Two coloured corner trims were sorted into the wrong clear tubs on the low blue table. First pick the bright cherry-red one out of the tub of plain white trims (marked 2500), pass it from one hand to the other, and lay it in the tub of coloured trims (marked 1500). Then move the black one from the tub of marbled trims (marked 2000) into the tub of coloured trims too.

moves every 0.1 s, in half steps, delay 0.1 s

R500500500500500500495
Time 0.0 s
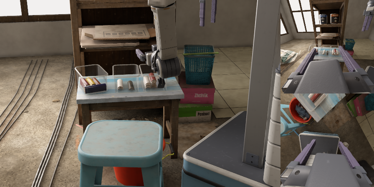C522 R571596687500600500563500578080e546463692 L508600608480507598598494521080e518522542

R492500503503500500500 L498498504497502500500
R481502504510498503487 L497494510493504500491
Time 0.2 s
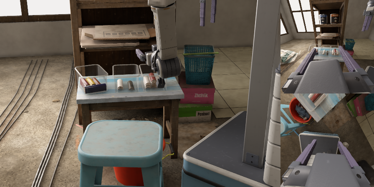C522 R571596687500600500563500578075e546463692 L508600608480507598598494521080e518522542

R457508512519498506500 L492488523482508503500
R430512517529500509485 L489480538471512504491
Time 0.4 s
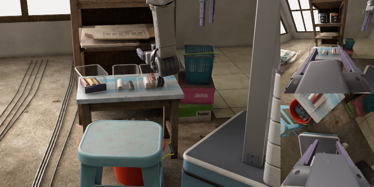C522 R570596688499600503562498578062e546463691 L507600608481509598598494520071e518521542

R405516523537506513500 L483474555459518505500
R389516525540514513485 L480468567450522507491
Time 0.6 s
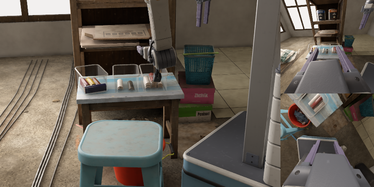C522 R564597689497599511563494578047e545463686 L506598612484517597599497517062e514516543

R382518525538524514500 L479462573445524506500
R381518524534534515500 L479460575440526507493
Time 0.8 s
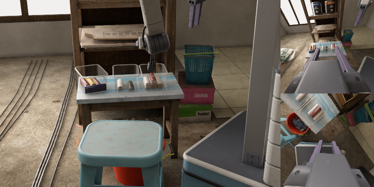C522 R554598692493597522566488574032e545464679 L504596617490531595599501511053e506506548

R382518522525546517500 L479458575440528507500
R384518521519554519500 L478460574440528507500
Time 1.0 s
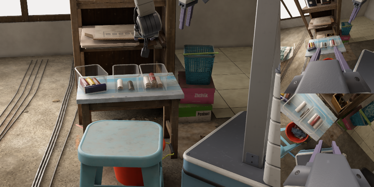C522 R547600693492595530571485569032e544466674 L503593622494542590600503505046e497494557

R384520518507562520500 L478460571442526506500
R385522516500568520500 L478460568445524506500
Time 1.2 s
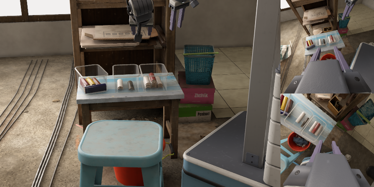C522 R535601695492592538583485554032e543469672 L500589629502560580600505494046e490481570

R391520514493568520500 L479460565448524506500
R404518511489562518500 L479460563450522507500
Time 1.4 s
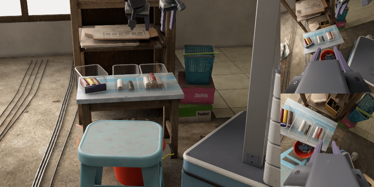C522 R528603696493592539590489542032e542472672 L499587633505570572599505489046e487469585

R426514508489548516500 L482466553458518507500
R452508506490532510500 L485472541468514504500
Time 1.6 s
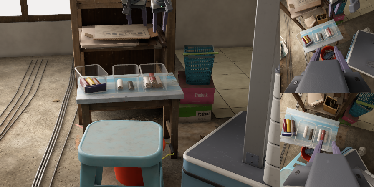C522 R520604697496593537597495525032e541474674 L497584638508579560598504481046e489460599

R474504502 L491482524480510503500
hold
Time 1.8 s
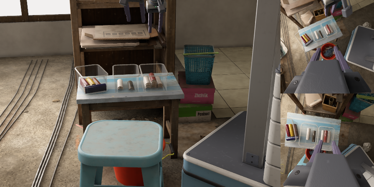C522 R515605697497594535599498514032e541476676 L496581642509585551597503477046e492453609

hold
hold
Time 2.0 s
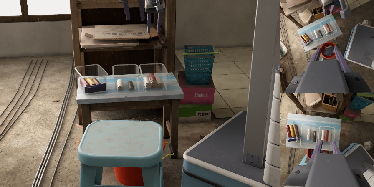C522 R513606697497594534599499511032e541477677 L495580643510588547597503474046e494451612

R500500500
hold
R500502500 L500502500
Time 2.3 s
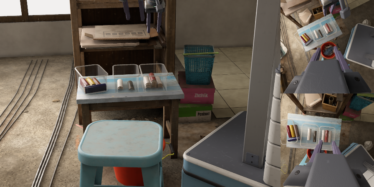C522 R513606698497594534599500511032e541477677 L495580643510588547597503474046e494451613

R500508500e500508500 L500508500e500508500
R500520500e500520500 L500520500e500520500
R500536500e500536500 L500536500e500536500
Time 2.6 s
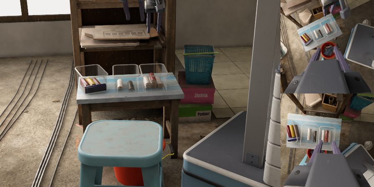C522 R513606698497594534599500511032e541477677 L495580643510588547597503474046e494451613

R500550500e499550498 L500552500e497552500
R500564500e497564500 L500564500e493564500
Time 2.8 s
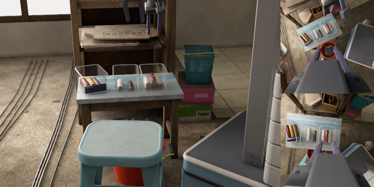C522 R513608698497594534599500511032e541479677 L495583643510588547597503474046e494454613

R500564500e497564500 L500564500e494564502
R500560500e499560498 L500560500e497560500
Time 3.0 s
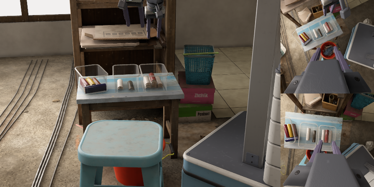C522 R513613698497594534599500511032e540484677 L495588643510588547597503474046e493459613

R500556500e500556500 L500556500e500556500
R500554500e500554500 L500554500e500554500
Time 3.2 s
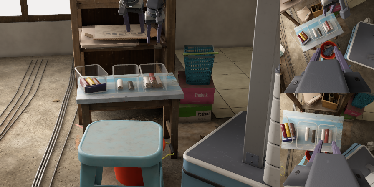C522 R513619698497594534599500511032e540489677 L495593643510588547597503474046e493464613

R500552500e500552500 L500552500e503552500
R500554500e500554500 L500554500e500554500
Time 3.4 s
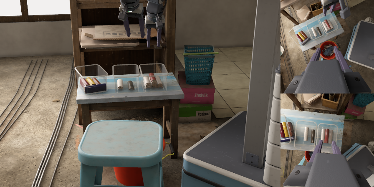C522 R513622697497594534599500511032e540494677 L495596643510588547597503474046e493468613

R500554500e500554500 L500554500e500554500
R500552500e500554500 L500552500e500552500
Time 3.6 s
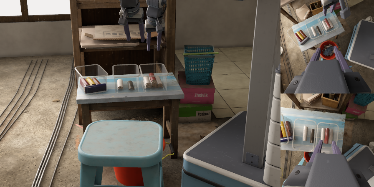C522 R513627697497594534599500511032e540498677 L495602643510588547597503474046e493473613

R500552500e500552500 L500552500e500552500
R500550500e500552500 L500550500e503550500
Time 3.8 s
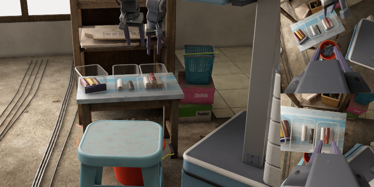C522 R513632697497594534599500511032e540503677 L495606643510588547597503474046e493477613

R500552500e500552500 L500552500e503552500
R500548500e502550499 L500548500e504548499
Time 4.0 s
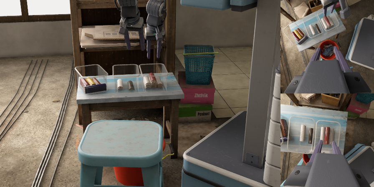C522 R513636697497594534599500511032e540507677 L495610643510588547597503474046e493481613

R500540500e503540500 L500540500e507540500
hold
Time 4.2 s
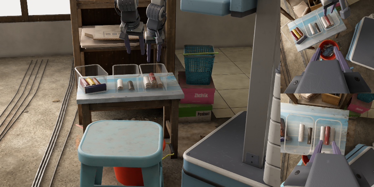C522 R513640697497594534599500511032e540511677 L495615643510588547597503474046e493485613

hold
hold
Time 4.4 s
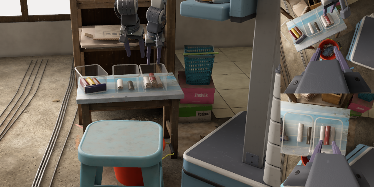C522 R513642697497594534599500511032e541514677 L495617643510588547597503474046e494488613

hold
R501512502
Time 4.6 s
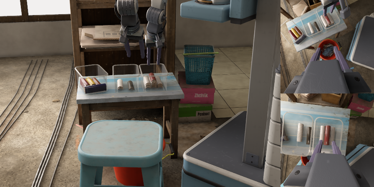C522 R513643697497594534599500511032e541514677 L495617643510588547597503474046e494488613

R500524503
R500546507
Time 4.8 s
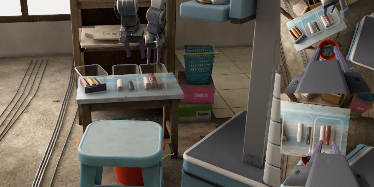C522 R513643698497594534599500511032e541514677 L495617643510588547597503474046e494488613

R499562508501502502500
R498572511
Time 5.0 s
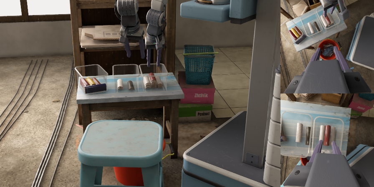C522 R513646698497594534599500511032e540517677 L495617643510588547597503474046e494488613

R499574508
R499564508
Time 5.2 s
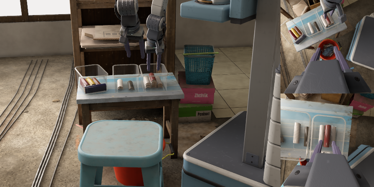C522 R513650699497594534599500510032e539522677 L495617643510588547597503474046e494488613

R499552506
R500534503
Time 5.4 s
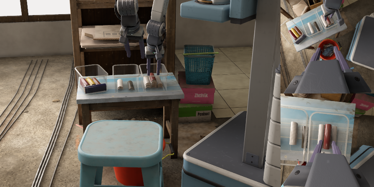C522 R513657700497594534600500510032e539528678 L495617643510588547597503474046e494488613

R498522501
hold
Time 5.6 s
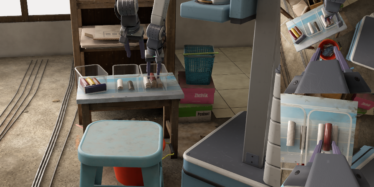C522 R513661700497594534599500510032e538531678 L495617643510588547597503474046e494488613

hold
hold
